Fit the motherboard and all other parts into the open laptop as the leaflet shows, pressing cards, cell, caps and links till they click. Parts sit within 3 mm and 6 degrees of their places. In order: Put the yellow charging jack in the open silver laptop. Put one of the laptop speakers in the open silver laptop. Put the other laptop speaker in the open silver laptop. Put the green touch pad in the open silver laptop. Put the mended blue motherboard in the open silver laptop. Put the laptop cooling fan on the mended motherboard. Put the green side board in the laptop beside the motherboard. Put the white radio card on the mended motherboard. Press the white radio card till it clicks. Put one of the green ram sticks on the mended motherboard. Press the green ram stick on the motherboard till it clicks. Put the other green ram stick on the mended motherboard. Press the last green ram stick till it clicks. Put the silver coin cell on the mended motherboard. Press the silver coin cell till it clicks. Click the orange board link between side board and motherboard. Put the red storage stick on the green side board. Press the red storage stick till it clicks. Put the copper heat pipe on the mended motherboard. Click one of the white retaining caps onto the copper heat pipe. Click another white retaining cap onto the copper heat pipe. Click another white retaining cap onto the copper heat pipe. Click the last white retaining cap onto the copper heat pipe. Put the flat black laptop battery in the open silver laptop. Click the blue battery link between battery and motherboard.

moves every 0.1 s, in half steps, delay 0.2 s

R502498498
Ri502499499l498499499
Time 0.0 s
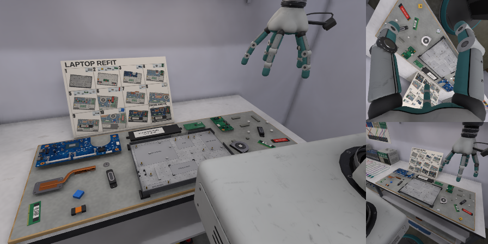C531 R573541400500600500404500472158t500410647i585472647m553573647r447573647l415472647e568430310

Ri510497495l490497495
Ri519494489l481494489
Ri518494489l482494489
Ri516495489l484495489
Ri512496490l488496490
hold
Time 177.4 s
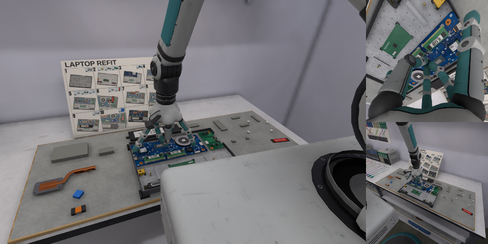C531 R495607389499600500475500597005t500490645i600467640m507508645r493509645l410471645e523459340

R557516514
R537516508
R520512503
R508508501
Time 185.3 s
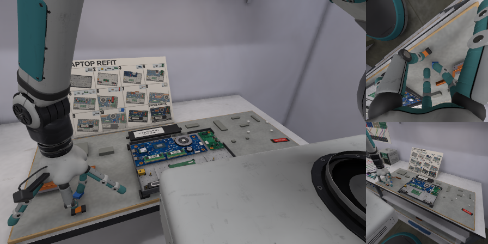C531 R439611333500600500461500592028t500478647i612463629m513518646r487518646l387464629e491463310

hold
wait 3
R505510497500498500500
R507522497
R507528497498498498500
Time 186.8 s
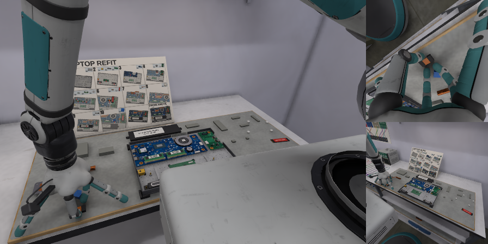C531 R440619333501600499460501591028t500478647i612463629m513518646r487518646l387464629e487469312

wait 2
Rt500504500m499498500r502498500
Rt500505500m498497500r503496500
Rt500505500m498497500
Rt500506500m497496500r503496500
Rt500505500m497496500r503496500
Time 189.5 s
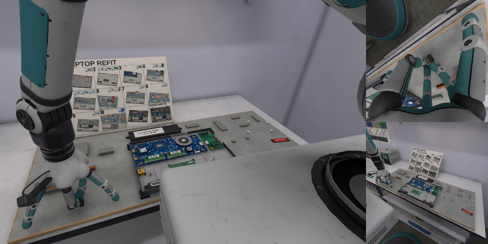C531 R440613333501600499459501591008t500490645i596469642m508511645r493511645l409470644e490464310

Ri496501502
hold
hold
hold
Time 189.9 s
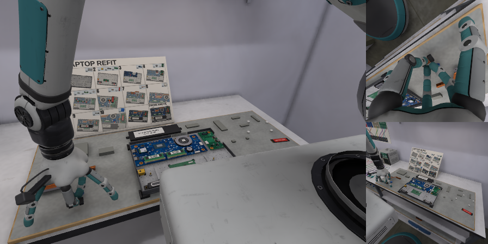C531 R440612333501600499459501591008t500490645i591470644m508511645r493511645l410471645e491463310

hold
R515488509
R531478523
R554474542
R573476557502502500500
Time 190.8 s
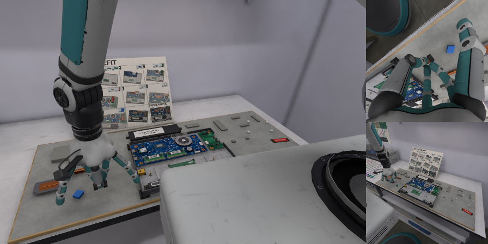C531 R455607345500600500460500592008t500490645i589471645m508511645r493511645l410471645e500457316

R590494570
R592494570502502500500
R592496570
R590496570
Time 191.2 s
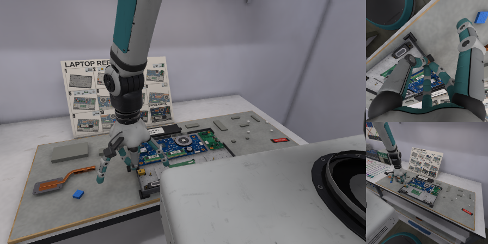C531 R473605360500600499461501592008t500490645i589471645m508511645r493511645l410471645e510454325

R590498570500502498500
R589500572
R589502572
R590504570
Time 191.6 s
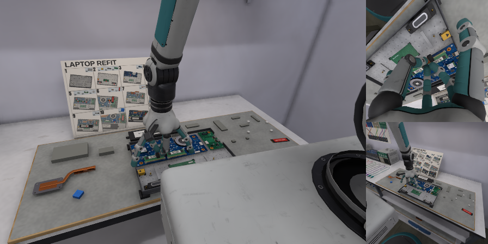C531 R492605375499600500462500593008t500490645i589471645m508511645r493511645l410471645e521454334

R590506570502502500500
R588508570
R581510562
R568512552
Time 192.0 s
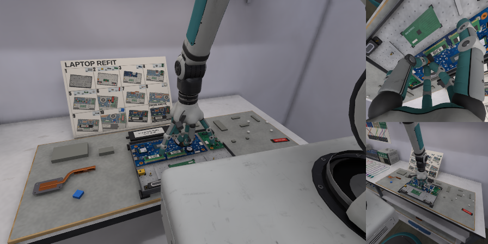C531 R511606391499600500463500593008t500490645i589471645m508511645r493511645l410471645e532456342

R550512539
R534512526
R518510513
R510508504
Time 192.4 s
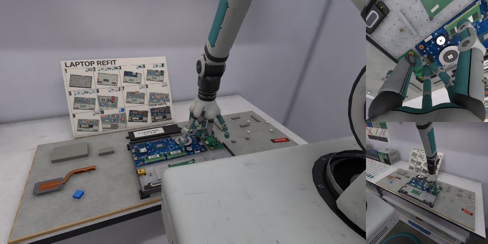C531 R526609403499600500463500593008t500490645i589471645m508511645r493511645l410471645e540461348

hold
R502500500
hold
hold
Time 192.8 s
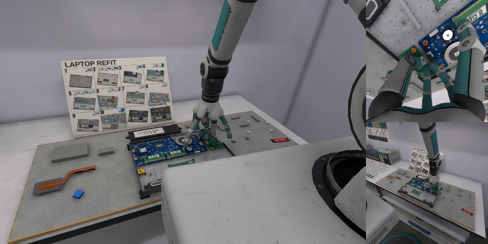C531 R528611405499600500463500593008t500490645i589471645m508511645r493511645l410471645e541463350

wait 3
R500502498500502500500
R500506498500504500500
R500510498500504500500
R500510498
R500508498
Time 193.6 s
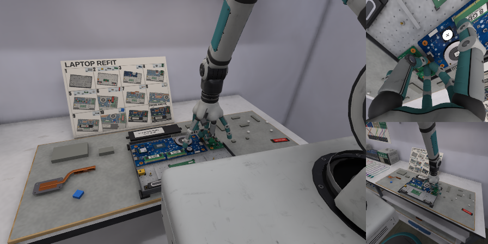C531 R528612405500600500464500593008t500490645i589471645m508511645r493511645l410471645e540463351

R502506498
R502506498
R502508498
R502510498
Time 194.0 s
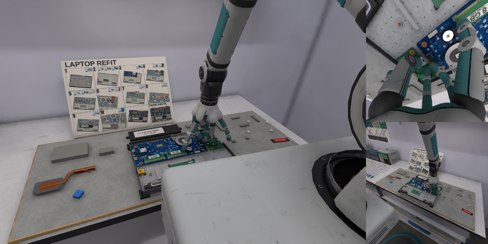C531 R528614405500600500465500594008t500490645i589471645m507511645r493511645l410471645e540465352

R502514498
R502516498
R500518498
hold
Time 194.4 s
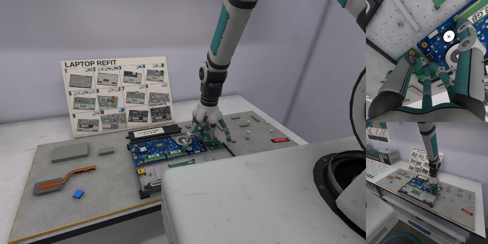C531 R528615405500600500465500594008t500490645i589471645m507511645r493511645l410471645e540465352

hold
R500510498
R500504498
hold
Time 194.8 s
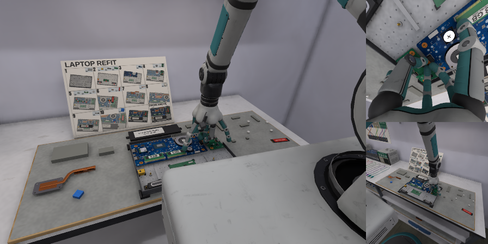C531 R528615405500600500465500594008t500491645i589471645m507511645r493511645l410471645e540466352

R500504498
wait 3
R500502498t500504498i502500499r502496498l499500499
R500498498t500498499i511497494m501500499r499499499l489497494
R500496498t500492501i519494488m504504501r496503501l487496492
R502494498t500490501i517494488m505505501r495505501l483494489
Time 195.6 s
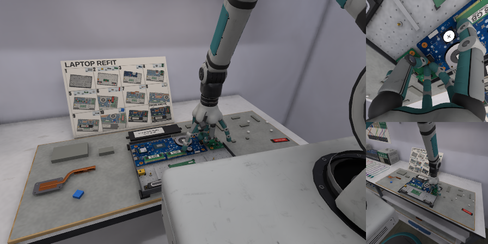C531 R528615405500600500465500594008t500490645i590471645m507511645r493511645l410471645e540465352

R502486498t500491502i514495489m504505502l486495490
R502480498t500496501i508497493l489496491
R502478498
R502478498
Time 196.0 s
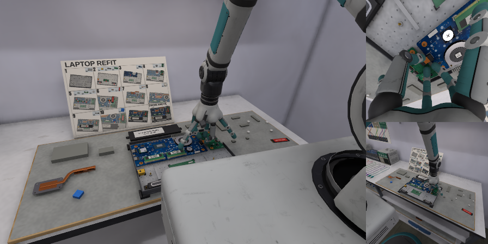C531 R528613405500600500465500594022t500480646i609464632m511515646r489515646l391464633e540464351

R500482498l497499497
R500488500
R502494500
hold
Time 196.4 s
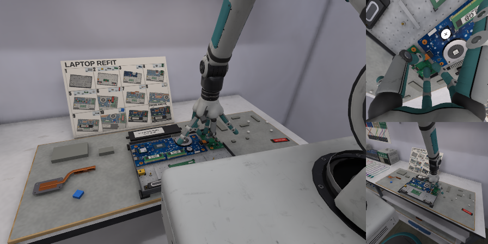C531 R528609404500600500465500594024t500480646i612463629m512516647r488516646l389464631e541462349

R502498498
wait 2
R516488501t500498500m501502500r499502500
R534478506500502500500
R561474510500504500500t500498500m501502500
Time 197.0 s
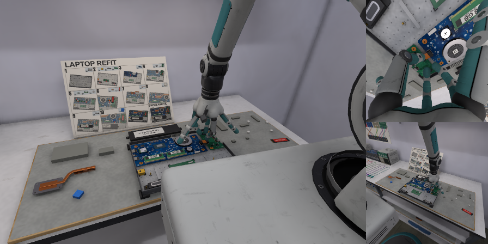C531 R528609405500600500465500594024t500480646i612463629m512516647r488516646l389464631e541461349

R585478514500506500500m501501500
R601484517500506500500
R606490518500506500500
R608492518500506498500
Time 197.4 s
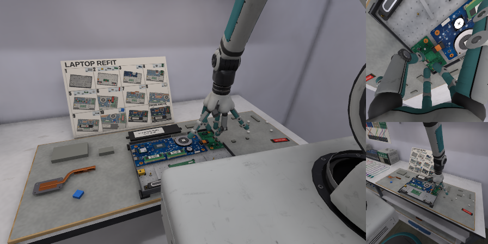C531 R539604407500600500468500595028t500478646i612463629m513518647r487518646l389464631e547458348

R606496520500506498500
R606498520500506500500
R606500518500506500500
R606504518500506498500
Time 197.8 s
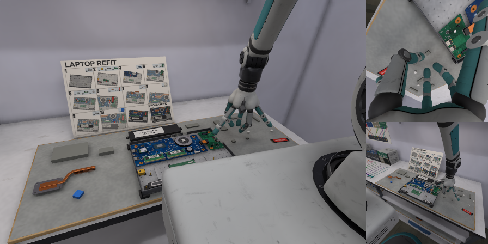C531 R562603411500600500472500596028t500478646i612463629m513518647r487518646l389464631e559459349

R605508518500506498500
R605510518500506498500
R600514519
R589518515500504500500
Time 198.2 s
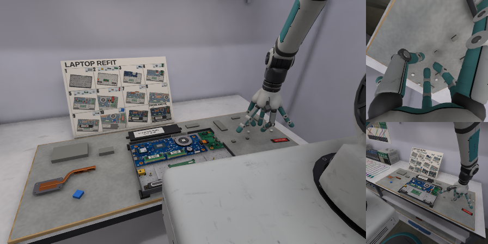C531 R585604416500600500476500597028t500478646i612463629m513518647r487518646l389464631e571463351

R575522513
R551522509
R530522503500500498500
R512516500
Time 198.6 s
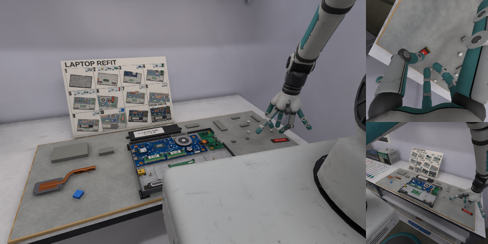C531 R604608419499600500479500598028t500478646i612463629m513518647r487518646l389464631e581471353

R504508499
R500502498
hold
hold
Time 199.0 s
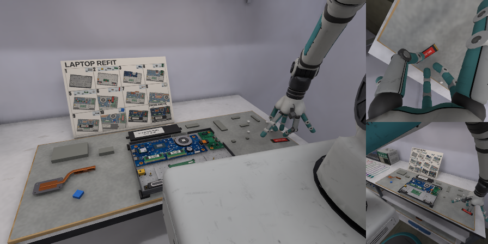C531 R608612420500600499479500598028t500478646i612463629m513518647r487518646l389464631e584475354

hold
hold
hold
R496498497
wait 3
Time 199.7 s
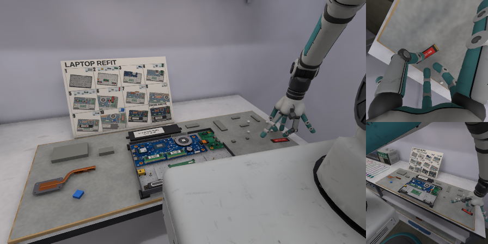C531 R608612420500600500479500598028t500478646i612463629m513518647r487518646l389464631e584475354

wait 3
R500510498
R500524498
R501528496
R500524498
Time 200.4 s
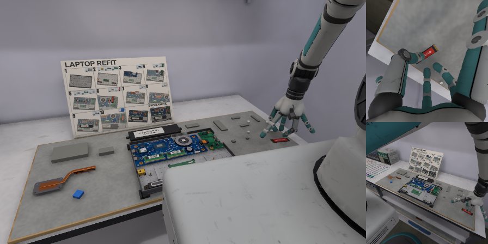C531 R608613420500600500479500598028t500478646i612463629m513518647r487518646l389464631e584476355

R500520498
R500516498
R500510498
R498506498
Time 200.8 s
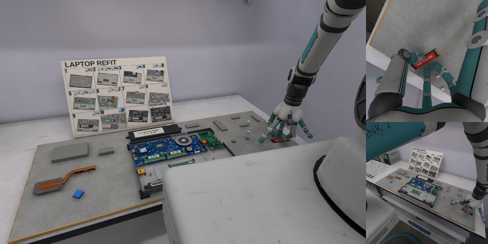C531 R608619420500600499479501598028t500478646i612463629m513518647r487518646l389464631e584480357

R498502498
hold
Rr499501500
Rm500501501r499501501
Rt500499501
hold
Rm501502501
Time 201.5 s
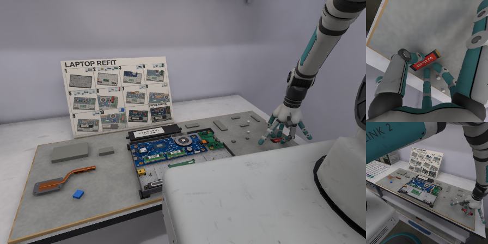C531 R608620420500600500479500598027t500478646i612463629m513517646r487518646l389464631e585481357

hold
Rt500501500m499499500r501499500l499500499
Rt500505500m497496500r503496500
Rt500509500m495493500r505493500
Rt500505500m498497500r502497500
Rt500504498i499501501m497497498r503497498
Rt500507496i494502505m496495497r504494497l501500501
Rt500508495m495493496r505493496l505502504
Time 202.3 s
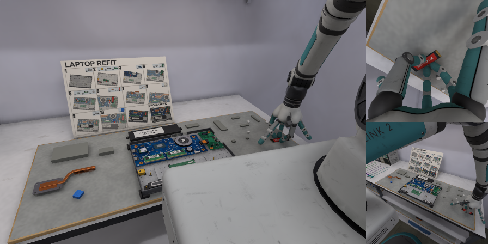C531 R608620420500600500479500598015t500485647i612463629m510513647r490513647l390464632e585481357

R499502496t500507497i494502505l507502506
Ri494502505l507502506
Ri494502505l506502505
Ri494502504
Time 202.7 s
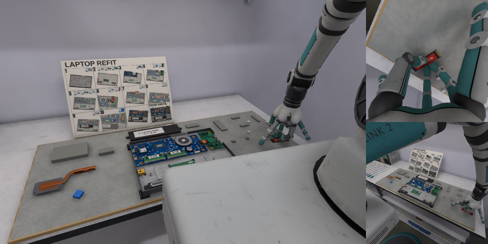C531 R608620420500600500479500598011t500487645i607465634m508512646r492512646l394466635e585481357

R499500496i494502504
R499496496i494502504
R499490496i493502504
R500484498i493502504
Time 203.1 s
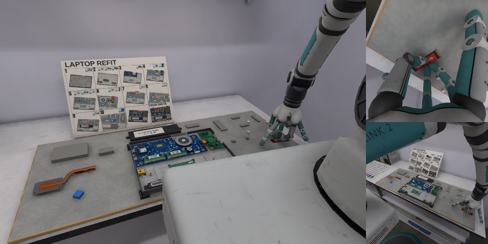C531 R608620420500600500479500598011t500488645i600468639m508512646r492512646l400467640e585481357

R500478498
R500474498i496501502m497495497
R500474498
R498480498
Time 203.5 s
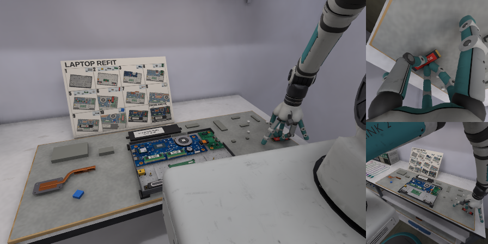C531 R608618420500600500479500598011t500487646i593470643m507511646r492511646l401468640e584479356

R498486498i498501501
R498490500
hold
hold
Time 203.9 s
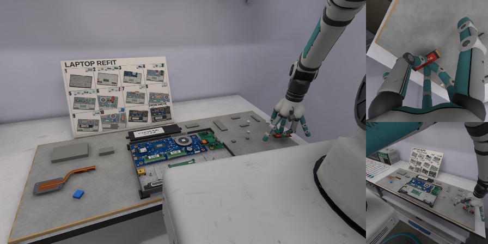C531 R608614420500600500479500598011t500487646i591470645m507511646r492511646l401468640e584476355

R500498498
hold
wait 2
R485484495502510500500
R466472494502522500500
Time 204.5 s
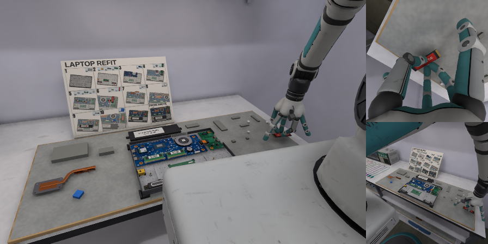C531 R608613420500600500479500598011t500487646i590471645m507511646r492511646l401468640e584476355

R439468492500540500500
R413474489500556500500
R397482487500566500500
R391486486500570500500
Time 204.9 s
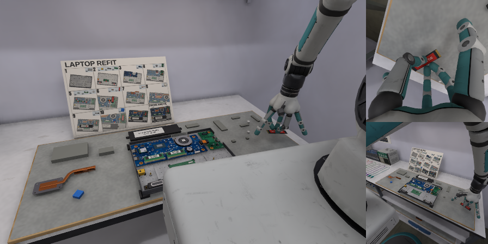C531 R599608419500600500501500600011t500487646i589471645m507511646r492511646l401468640e580471353

R389490485500570500500
R389494487500570502500
R391498486500568502500
R391500488502566502500
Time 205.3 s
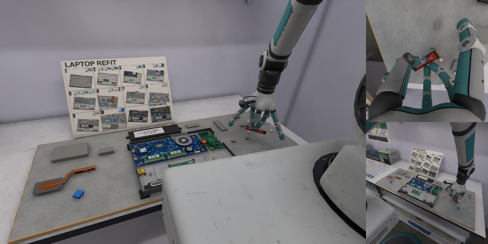C531 R575606416501600500549499587011t500487646i589471645m507511646r492511646l401468640e568465352

R391504486502562500500
R393508486500558500500
R403512488500546502500
R418516490500534502500
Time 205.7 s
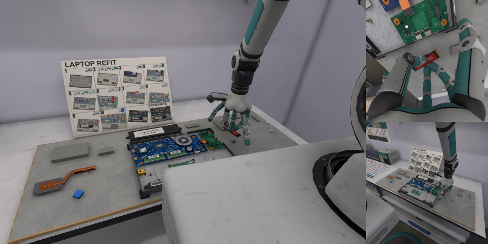C531 R552607414501600501584499555011t500487646i589471645m507511646r492511646l401468641e555463352

R444516493500518502500
R465514494500506502500
R483510495
R494508497
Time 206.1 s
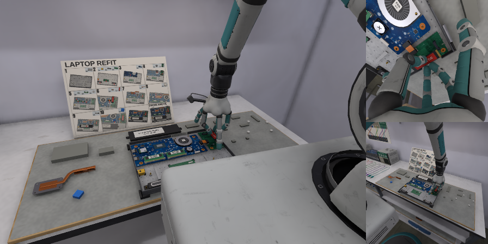C531 R536610412501600500593499536011t500487646i589471645m507511646r492511646l401468641e545465353

R500504500
hold
hold
R502498498
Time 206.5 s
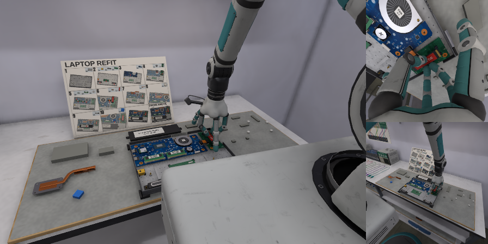C531 R534612412500600500593500536011t500487646i589471645m507511646r492511646l401468641e544466353

hold
hold
R502498498
R504498499
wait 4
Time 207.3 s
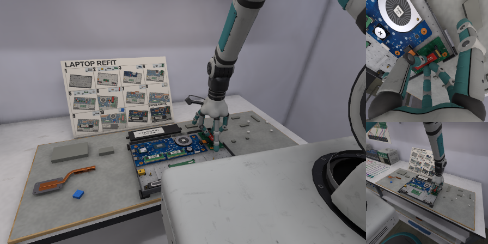C531 R535612412500600500593500536011t500487646i589471645m507511646r492511646l401468641e544466353

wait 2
R502504500
R502508502
R502508500
R500508500
R500508498
R500508498
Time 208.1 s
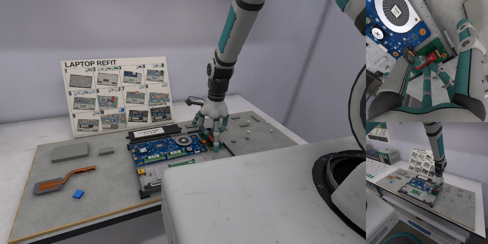C531 R535614412500600500593500536011t500487646i589471645m507511646r492511646l401468641e544467354

R502506498
hold
R502502498500502500500
hold
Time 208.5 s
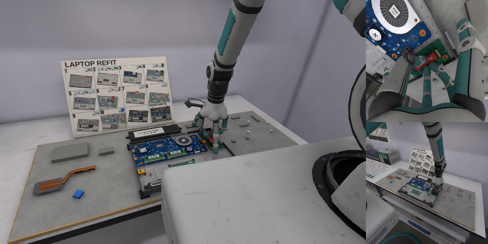C531 R535615412500600500593500536011t500487646i589471645m507511646r492511645l401468641e544469355

hold
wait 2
Rt500505497i502499499m498496498r502496498l498499499
R502500498t500500499i511496494m501499499r500499499l493498495
R502496498t500495501i519494488m503503501r497503501
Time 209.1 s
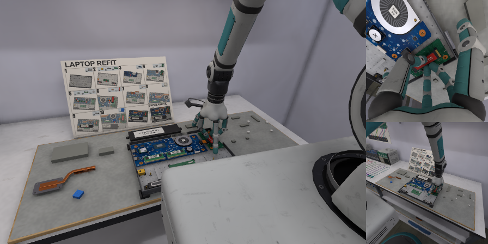C531 R535615412500600500593500535011t500487646i589471645m507511646r493511645l401468640e544469355

R502494498t500493501i516495490m504505501r496505501l489496490
R506488499503500496500i512496491m504505501
R511484498504500490500i508498493
R512486498507500485500l496499496
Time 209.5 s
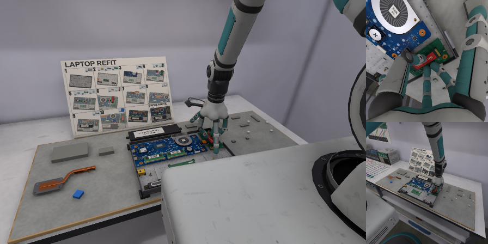C531 R535615412500600500594500535019t500482646i607465635m510514646r490514646l393465634e544468355

R514494498507500483500
R514500498504500487500i503499497
R511506498503500492500
R504510499
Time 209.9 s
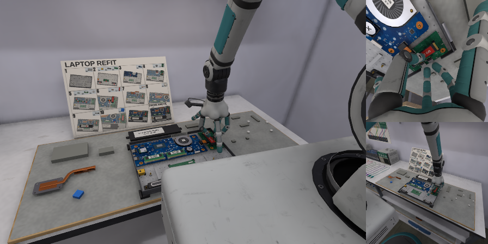C531 R538613413511599504593489535024t500480646i610465632m512516646r489516647l388464629e542466353

R502514498500500498500
R502514498
R502516498
R504516501t500497502
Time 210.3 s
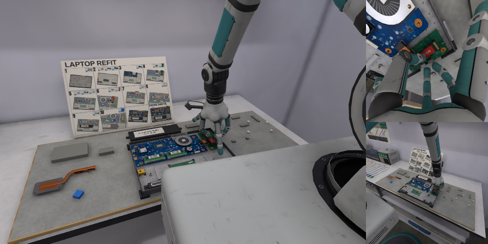C531 R538614412513599505593486535023t500482645i611464631m512516646r488516647l387463629e542467354

R506512501t500496503
R506504501t500494504
R506494501t500494505
R504484501t500493504
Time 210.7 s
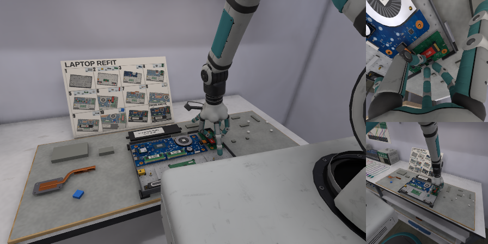C531 R538615412513599505593486535022t500483644i611464631m512516646r488516647l387463629e541468354

R502474498t500494503i503499497
R503468496t500499500
R503470496t500502499
R502482498t500503498
